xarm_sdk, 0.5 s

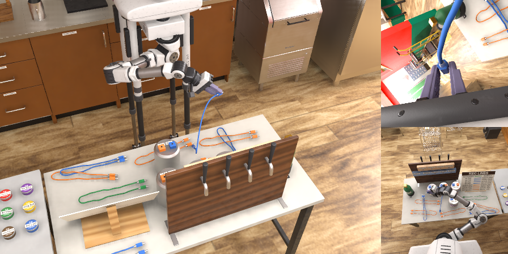R 679 103 1196, 28 76 -59, -39 -47 -79, 17. Base. Camera 2010 -556 2450, -66 26 -71, 36 93 1
arm.set_servo_cartesian([679.3, 103.2, 1196.3, -126.8, 9.4, -27.4])
arm.set_gripper_position(135)
base.move(0.0, 0.0, 0.0)

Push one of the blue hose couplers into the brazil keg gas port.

arm.set_servo_cartesian([779.6, 31.9, 1106.4, -145.4, -24.7, -23.8])
arm.set_gripper_position(0)
